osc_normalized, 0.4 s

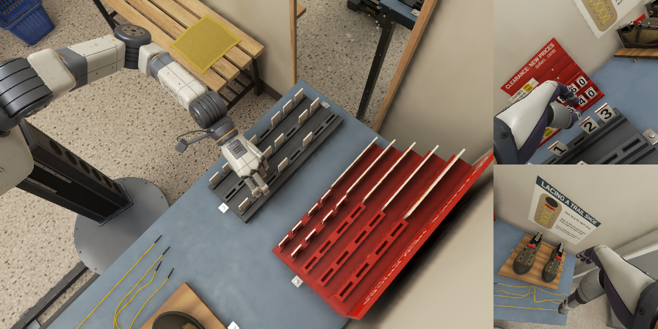R 497 6 506, 0 0 -100, 100 0 0, 96, tips 15 -12 123, 21 106 124, 4 106 125, -13 107 122, -28 104 102. L 423 520 116, 43 2 -90, -90 -4 -43, 16, tips 16 -44 123, 21 -75 125, 4 -76 125, -9 -33 67, -20 -33 62. Base. Camera 713 439 990, -37 10 -92, 55 82 -13

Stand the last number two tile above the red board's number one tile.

[0.000, 0.000, 0.000, 0.000, 0.000, 0.000, -1.00, 0.000, 0.000, 0.000, 0.000, 0.000, 0.000, 0.000, 0.000, 0.000, 0.000, 0.000, 0.000, 0.000, 0.000, 0.000, -0.087, 0.006, -0.230, 0.000, 0.000, 0.000, 0.66, 0.000, 0.000, 0.000, 0.000, 0.000, 0.000, 0.000, 0.000, 0.000, 0.000, 0.000, 0.000, 0.000, 0.000, 0.000, 0.000, 0.000, 0.000]
